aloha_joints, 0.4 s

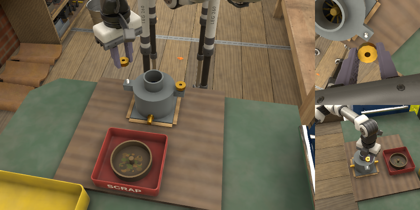R joints -40 114 72 104 62 100 -114, 655 -141 196, 0 0 -100, 68 -73 0, 28. Torso joints 501. Camera 1198 7 665, -64 -7 -77, -7 100 -3
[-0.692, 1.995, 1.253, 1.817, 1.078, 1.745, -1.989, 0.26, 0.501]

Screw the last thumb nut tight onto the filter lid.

[-0.704, 1.977, 1.280, 1.857, 1.099, 1.711, -2.024, 0.16, 0.501]
